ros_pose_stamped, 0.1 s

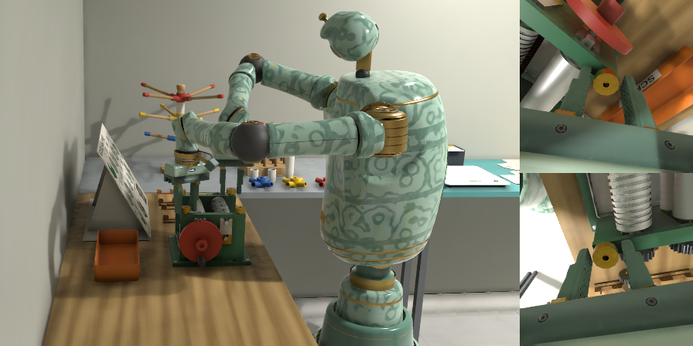R 397 -148 158, 1 0 -100, 99 12 1, 36. L 523 37 158, 1 -1 -100, 82 57 0, 36. Base. Camera 503 1817 708, -9 -97 -25, -100 8 5
right_pose: {position: {x: 0.3971, y: -0.1482, z: 0.1578}, orientation: {x: 0.662, y: 0.749, z: 0.003, w: 0.002}}
right_gripper: {position: 0.0359}
left_pose: {position: {x: 0.5228, y: 0.0375, z: 0.1583}, orientation: {x: 0.464, y: 0.886, z: -0.002, w: 0.006}}
left_gripper: {position: 0.0358}
base: {forward: 0.0000, left: 0.0000, turn_left: 0.000}

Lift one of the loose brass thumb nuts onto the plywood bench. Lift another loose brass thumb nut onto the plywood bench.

right_pose: {position: {x: 0.3969, y: -0.1476, z: 0.1583}, orientation: {x: 0.826, y: 0.563, z: 0.002, w: 0.003}}
left_pose: {position: {x: 0.5227, y: 0.0366, z: 0.1578}, orientation: {x: 0.668, y: 0.744, z: 0.001, w: 0.006}}
